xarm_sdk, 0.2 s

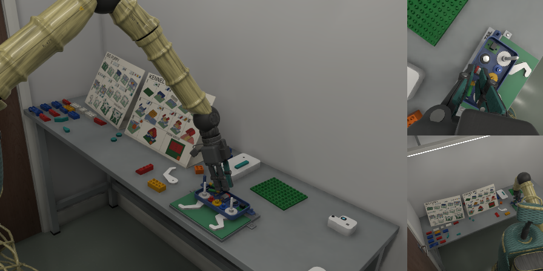R 814 -303 74, 15 -29 -94, -88 -48 0, 14. Base. Camera 170 -1220 781, 47 77 -43, 86 -51 3
arm.set_servo_cartesian([814.1, -302.9, 74.2, 179.7, -19.1, -61.0])
arm.set_gripper_position(109)
base.move(0.0, 0.0, 0.0)

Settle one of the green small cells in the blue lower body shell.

arm.set_servo_cartesian([814.3, -303.1, 67.9, 179.6, -18.9, -61.0])
